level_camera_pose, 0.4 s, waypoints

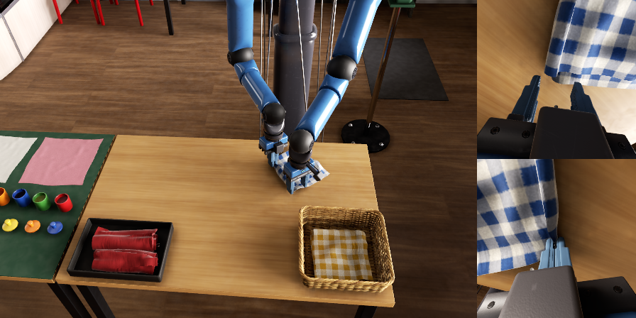R 91 1135 1084, 0 100 -7, -87 -3 -49, 3. L 169 1123 952, 1 100 3, 87 -3 49, 48. Base. Camera 1156, -2 72 70, 100 3 0
R523784521500600493413497451003 L542781488501600503587497549048 B500500500

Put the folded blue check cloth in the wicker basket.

R523784521500600493413497451002 L543786489502600501587498549048
